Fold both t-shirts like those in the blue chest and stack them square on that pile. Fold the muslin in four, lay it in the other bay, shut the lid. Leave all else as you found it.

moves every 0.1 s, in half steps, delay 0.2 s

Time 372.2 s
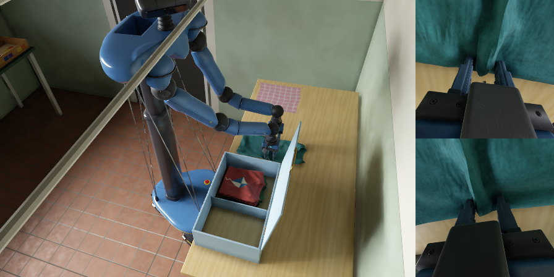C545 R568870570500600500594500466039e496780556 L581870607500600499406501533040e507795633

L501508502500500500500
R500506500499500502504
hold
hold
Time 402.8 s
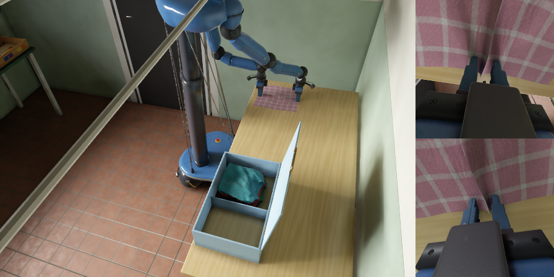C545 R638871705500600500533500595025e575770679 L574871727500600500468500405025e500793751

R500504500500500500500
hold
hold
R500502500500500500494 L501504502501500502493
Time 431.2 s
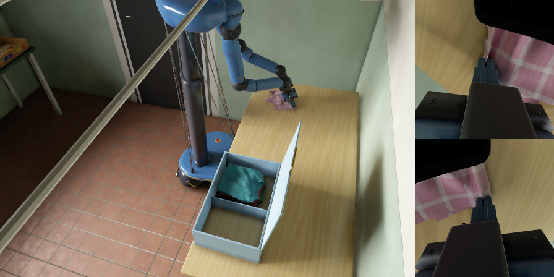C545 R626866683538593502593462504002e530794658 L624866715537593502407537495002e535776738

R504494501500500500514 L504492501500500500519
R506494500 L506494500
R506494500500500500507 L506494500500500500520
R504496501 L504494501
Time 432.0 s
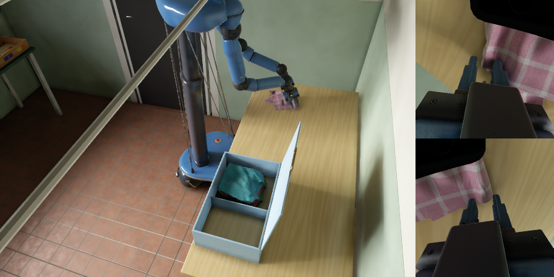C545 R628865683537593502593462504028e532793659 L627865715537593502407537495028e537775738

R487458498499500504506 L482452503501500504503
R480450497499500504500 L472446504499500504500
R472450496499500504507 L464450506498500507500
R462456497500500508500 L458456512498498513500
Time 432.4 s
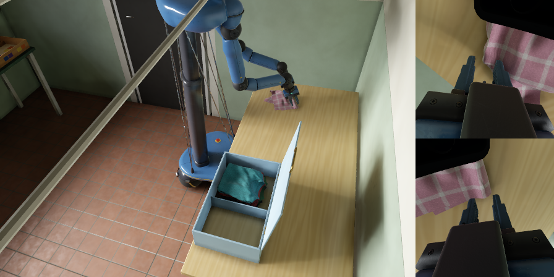C545 R627860683536593502593464505028e530794658 L625859715536593502407536495034e532778739

R456462498501502512509 L449462517496494516503
R449468498502502514500 L439468518497494518500
R441470499502502514510 L431474522497496518500
R435474500501502512500 L426478526496496516500
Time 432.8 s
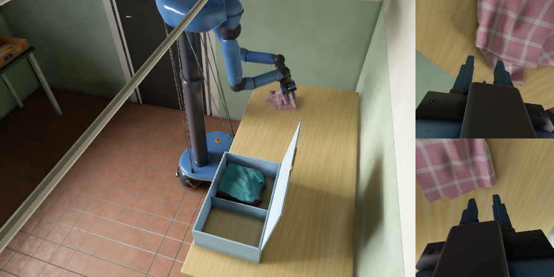C545 R619850682530595502595470504028e525794657 L616849718528596501404528493037e524784743

R434480501501502512500 L422484527496494516503
R434488501501502512500 L424490526496494516500
R442494500503502510500 L434496524498496513500
R465498502 L460500514
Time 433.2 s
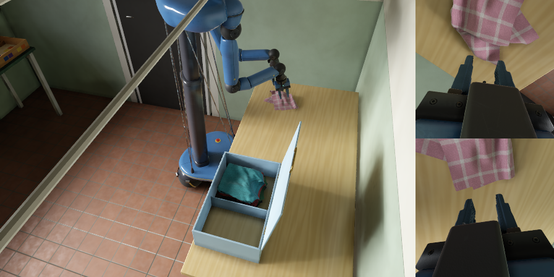C545 R605844682521598503598479502038e518795654 L600844723516599499402516488040e514789747

L487500506
L501500502501500502500
hold
hold
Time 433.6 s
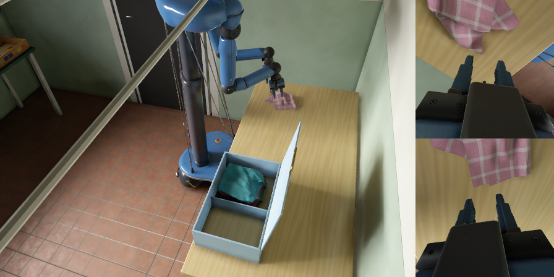C545 R597843682517598504598483501038e512794652 L590843726511599498401511487040e507791750

hold
R498504499499490502500 L489508483501496502500
R498510501497480505500 L479516464501490504500
R500516500495474506500 L477522459499488504500
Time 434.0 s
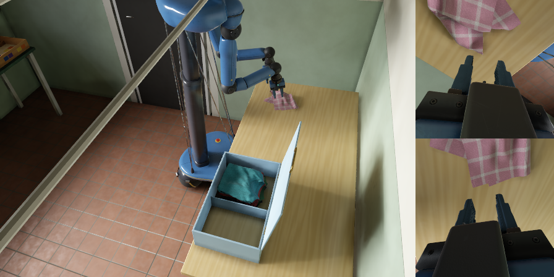C545 R597843682517598504599483501038e513794653 L591843726510599498401510487040e508791750

R500522500495470506500 L477528459499488504500
R498528501496468507500 L477532459499488504500
R498532501496468507500 L478534461500488506497
R498536501496468507500 L480538466500486506500
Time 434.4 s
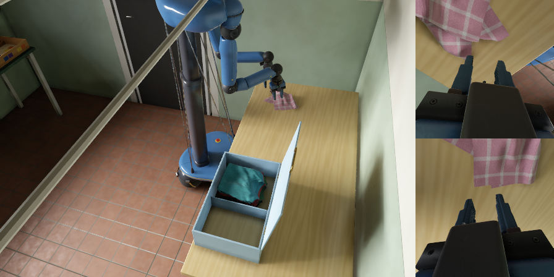C545 R597847682512599504597487520038e515794653 L586848718507600499403507478040e507791748

R498540499494466508500 L483540472501486504500
R498544499494466508500 L486542479501486504500
R498546499495468506500 L490542486500486506500
R500544500497474505500 L496542493499490504500
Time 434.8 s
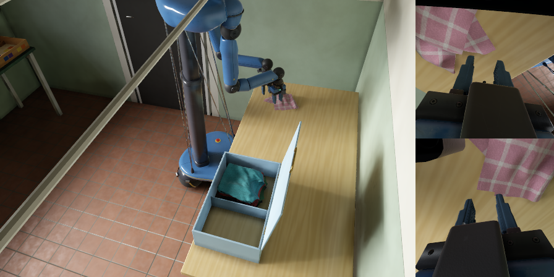C545 R596855682505600503589495544038e518795655 L581857710503600500405503469037e508791745

R500544500497482505500 L499540498
R498544501499490502500 L498540501498498501500
R498542501 L500536500
R500526500 L500520500500500500500
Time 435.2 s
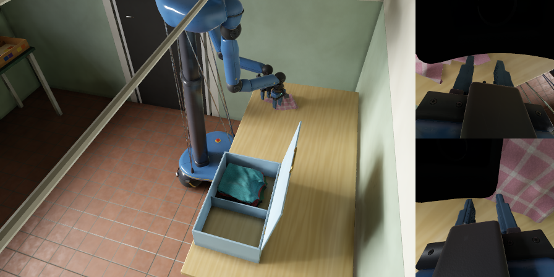C545 R596865682500600500579500562038e522794656 L580866709500600501408500462037e510790743

hold
L498504501
R499502498500500500494 L498504501501500502495
hold
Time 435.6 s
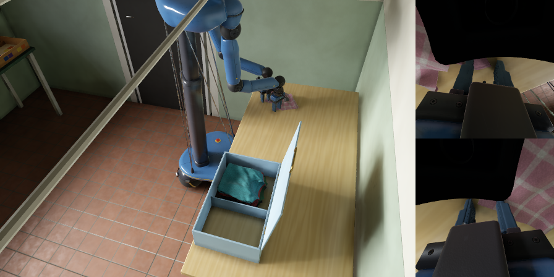C545 R596871682500600500578500563038e523794656 L580871709501600500408501461037e512789743

hold
hold
hold
hold
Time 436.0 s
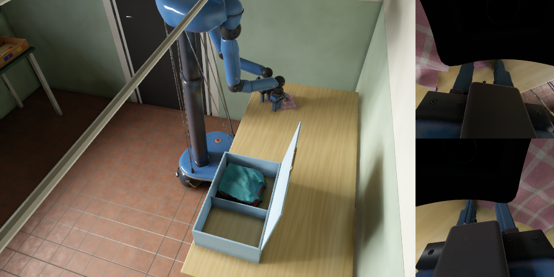C545 R596871682501600501578499563033e522794656 L580871709500600501408501461035e512789743

R498502501498500501494 L498504501498500501495
hold
hold
R499502498501502502500 L496504501501500502500
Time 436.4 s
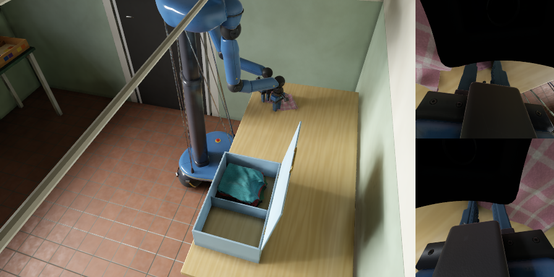C545 R596871682501600500578499563027e522794656 L580871708501600500408501461027e512789743

hold
L498504501
hold
hold
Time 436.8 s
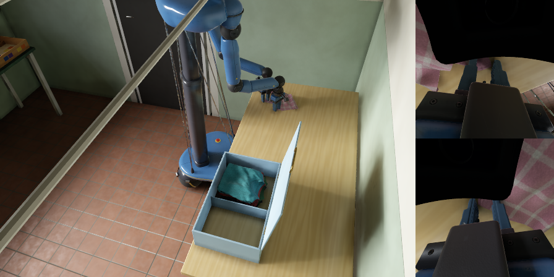C545 R596871682501600500578499563027e523794656 L580871708501600500408501461027e512789743

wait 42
R498502501501500502494 L498504501501500502493
hold
hold
R499502498498500501500 L498504501498500501504
hold
hold
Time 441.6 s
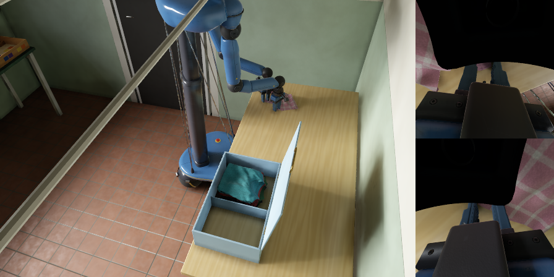C545 R596871682500600501578499563024e523794656 L580871708500600501408501461027e512789743

R500502500501500502495 L496504501501500502495
hold
hold
hold
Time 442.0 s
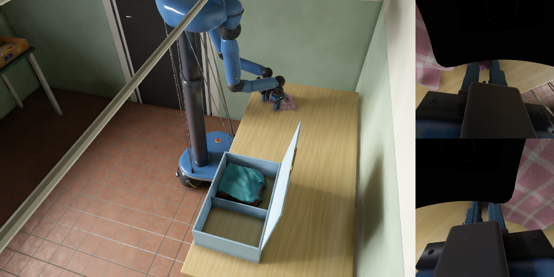C545 R596871682500600500578500563016e523794656 L580871708501600500408501461021e512789743

hold
R498502499
R498502499500500500494 L498504501501500502495
hold
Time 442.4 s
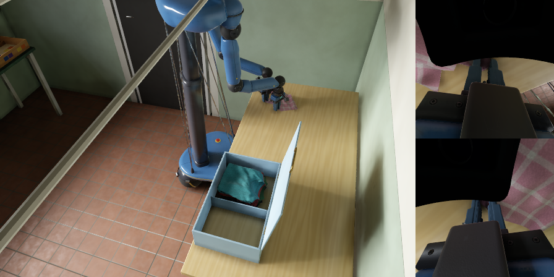C545 R596871682500600500578500563016e523794656 L580871708501600500408501461016e512789743

hold
hold
R500502500500502500497 L498504501498500501496
hold
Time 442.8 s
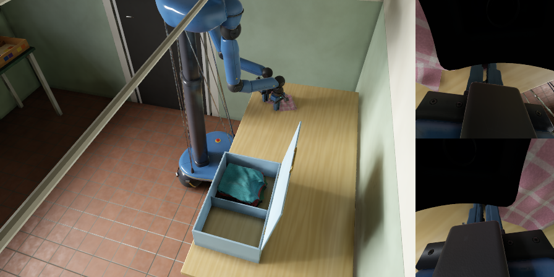C545 R596871682500600500578499563010e523794656 L580871708500600501408501461011e512789743

R498502499499500502504 L496504501501500502504
hold
R500502500500500500500
hold
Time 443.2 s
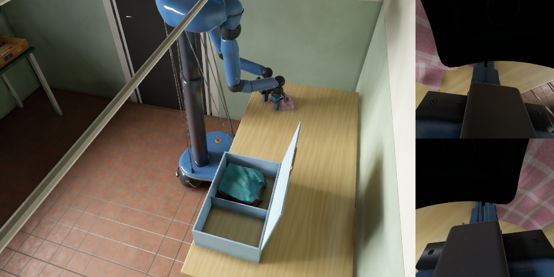C545 R596871682500600500578500563004e523794656 L580871708500600500408501461004e512789743

L499504502500500500497
R500502500501500502495
hold
hold
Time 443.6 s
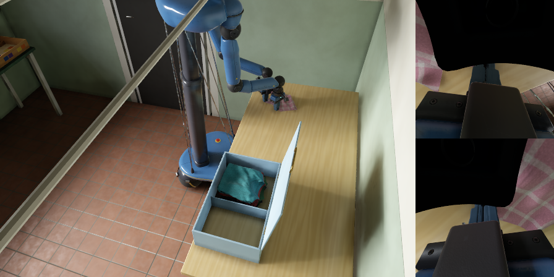C545 R596871682501600500578500563005e523794656 L580871708500600500408501461006e512789743

hold
hold
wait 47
R508486498499500498500
R517468493501500496500
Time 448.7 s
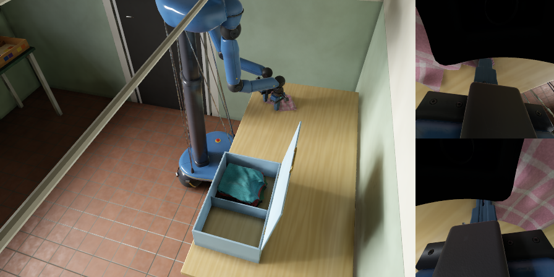C545 R596871682500600500578500563002e523794656 L580871708501600500408501461000e512789743

R524460491502498493500
R531458491502498493500
R535458492502496493500
R540460493
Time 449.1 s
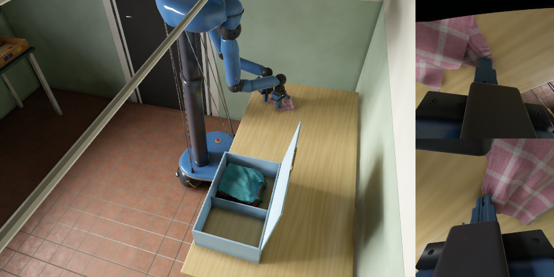C545 R599865681503600501577497563002e522794656 L580871708501600500408501461000e512789743

R542464494501498496500
R546468495501496496500
R544474493501496496500 L498496501
R538478495501498496500 L498488501501502502514
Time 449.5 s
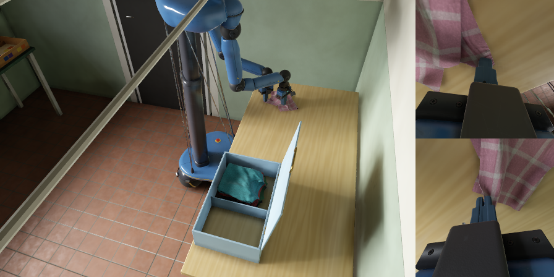C545 R608856679507600503576493565002e527794657 L580871708501600500408501461000e512789743

R522488498 L502484499500510500500
L508482498500516500528
L508482498500518500500
L507480496500520500538
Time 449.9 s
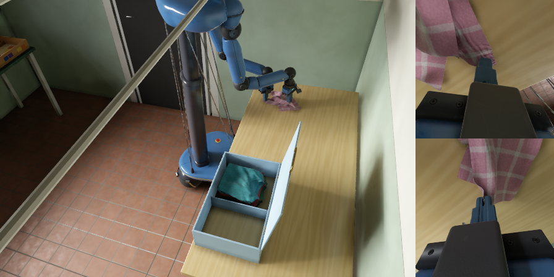C545 R616852678510599503574491566002e532793658 L580869708500600500407500464000e511789743

L507482496500520500500
L508484498500518500500
L504492499500510500500
hold
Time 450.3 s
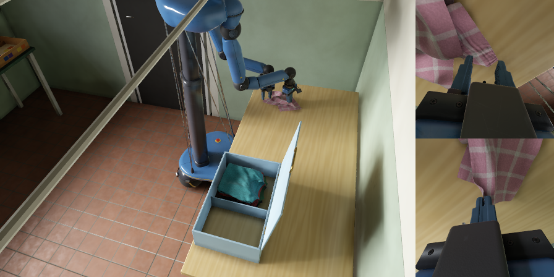C545 R616852678510599503574491566002e532793658 L582865708500600500402500478043e512789742

hold
hold
L501500496500512500500
L502502491500526500500
L502508491500532500500
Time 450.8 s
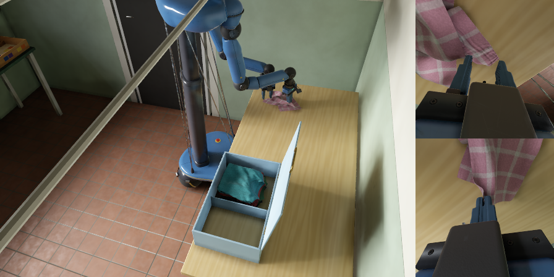C545 R616852678510599503574491566002e532793658 L583864707500600500402500483043e512789742

L502512491500534500497
L502514493500536500500
L501520496500534500500
L499526498500524500500
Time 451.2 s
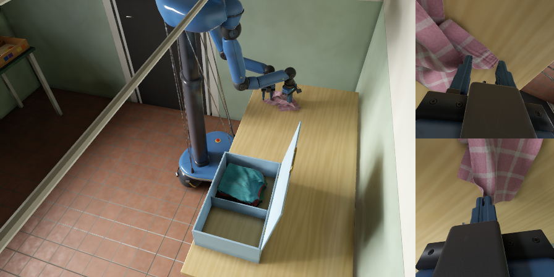C545 R616852678510599503574491566002e532793658 L583865706500600500400500505043e514788741

L499526498500512500500
L500516500
hold
hold
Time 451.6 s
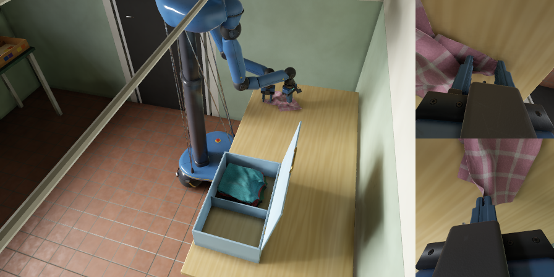C545 R616852678510599503574491566002e532793658 L583871705500600501403500524040e516787740

L498504501500500500494
hold
hold
hold
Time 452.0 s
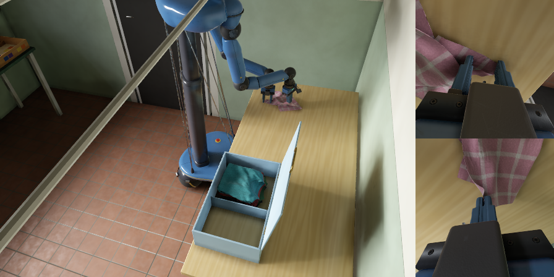C545 R616852678510599503574491566002e532793658 L583871705501600500403500524040e516787740

hold
hold
L499504502499500502494
hold
hold
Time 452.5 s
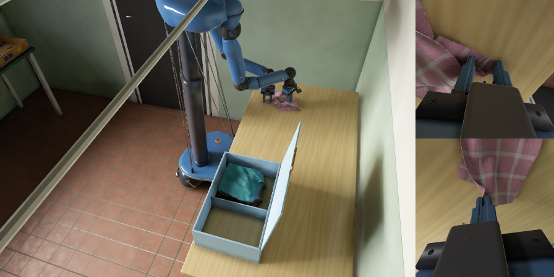C545 R616852678510599503574491566002e532793658 L583871705501600501403500525034e516787740

L496504501
L496504501500500500494
hold
hold
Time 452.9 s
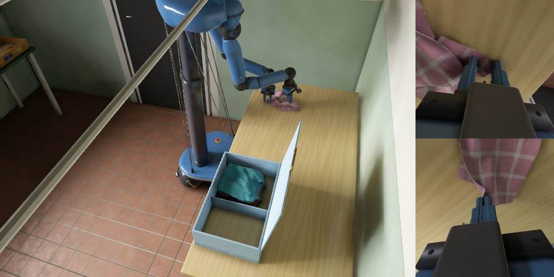C545 R616852678510599503574491566002e532793658 L583871705500600500403500525023e516787740

hold
L496504501501498502494
hold
L499504502
hold
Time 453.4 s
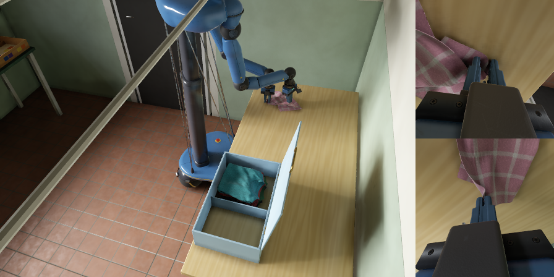C545 R616852678510599503574491566002e532793658 L583871705500600500403500525017e516787740

L496504501500500500494
hold
hold
hold
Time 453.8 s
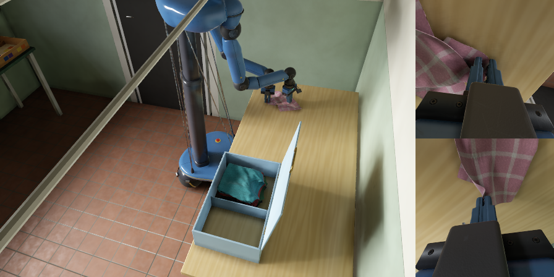C545 R616852678510599503574491566002e532793658 L583871705501600500403501525012e516787740

L499504502501500502496
hold
hold
hold
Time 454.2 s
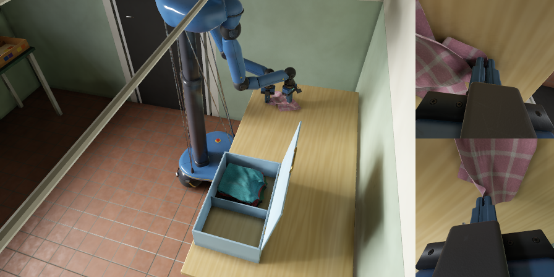C545 R616852678510599503574491566002e532793658 L583871705500600500403500525007e516787740

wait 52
R508484506502496499500 L495490504499508498500
R516466512501492498500 L493474504499518496500
R519458515501492498500 L495464506499524496495
R518456518503492497500 L494462508499526496500
R518456520504490499500 L495458510499526496500
